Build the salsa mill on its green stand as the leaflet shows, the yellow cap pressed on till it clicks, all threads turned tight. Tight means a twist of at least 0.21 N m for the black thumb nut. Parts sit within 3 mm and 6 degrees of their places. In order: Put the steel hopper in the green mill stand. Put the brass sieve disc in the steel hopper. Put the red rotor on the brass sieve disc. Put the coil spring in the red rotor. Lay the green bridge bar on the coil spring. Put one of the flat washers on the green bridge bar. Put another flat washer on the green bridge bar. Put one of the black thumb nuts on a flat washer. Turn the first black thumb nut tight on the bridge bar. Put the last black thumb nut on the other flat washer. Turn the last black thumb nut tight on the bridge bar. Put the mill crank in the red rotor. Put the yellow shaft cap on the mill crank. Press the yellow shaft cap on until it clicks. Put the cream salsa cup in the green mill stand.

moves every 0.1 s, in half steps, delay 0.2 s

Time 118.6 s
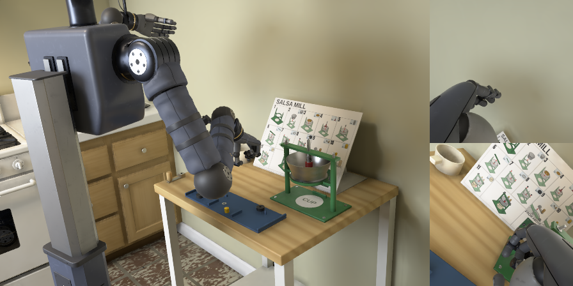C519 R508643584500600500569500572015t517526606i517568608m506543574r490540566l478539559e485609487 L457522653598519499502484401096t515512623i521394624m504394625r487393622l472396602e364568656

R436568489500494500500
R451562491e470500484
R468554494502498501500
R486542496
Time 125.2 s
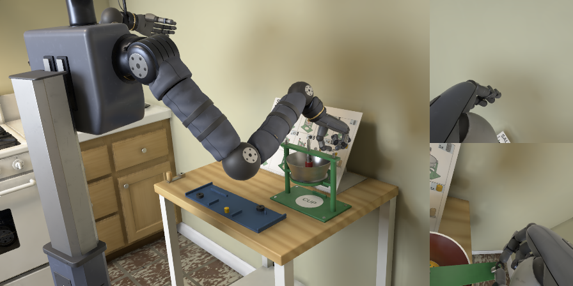C519 R579622553500600500600500507003t517533607i518558608m507543568r490542560l479540555e506599492 L457522653598519499502484401096t515512623i521394624m504394625r487393622l472396602e364568656

R501504498
R503512499
R503516499
R500516500
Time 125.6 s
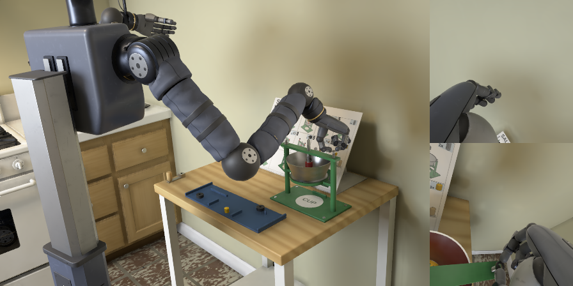C519 R580624553500600500600500507003t517533607i518558608m507543568r490542560l479540555e506599492 L457522653598519499502484401096t515512623i521394624m504394625r487393622l472396602e364568656

R498516499
R500516500
R500510500
hold
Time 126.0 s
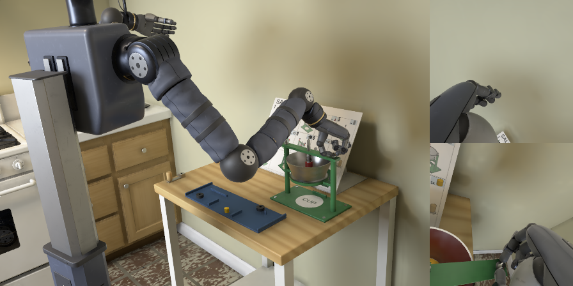C519 R580627553500600500600500507003t517533607i518558608m507543568r490542560l479540555e504600492 L457522653598519499502484401096t515512623i521394624m504394625r487393622l472396602e364568656

hold
R500488500
R500474500
R501472498
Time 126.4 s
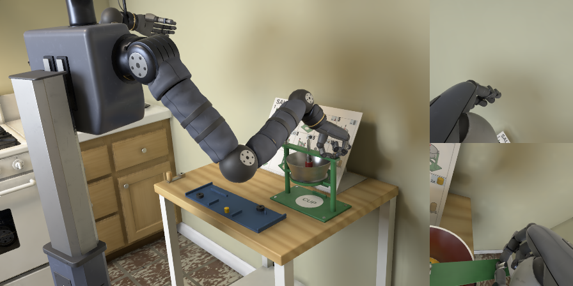C519 R580625553500600500600500507003t517533607i518558608m507543568r490542560l479540555e504600492 L457522653598519499502484401096t515512623i521394624m504394625r487393622l472396602e364568656

R501482498
R500492500
hold
hold
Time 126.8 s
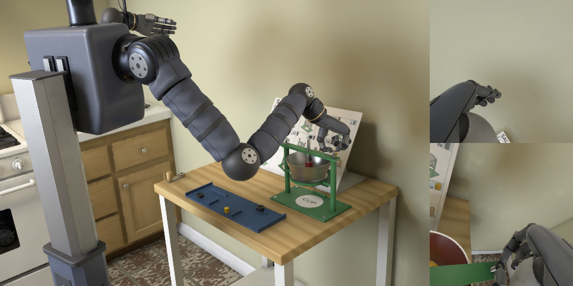C519 R580622553500600500600500507003t517533607i518558608m507543568r490542560l479540555e506599492 L457522653598519499502484401096t515512623i521394624m504394625r487393622l472396602e364568656

R499504502
R499510502
R498514499
R498516499
R500516500
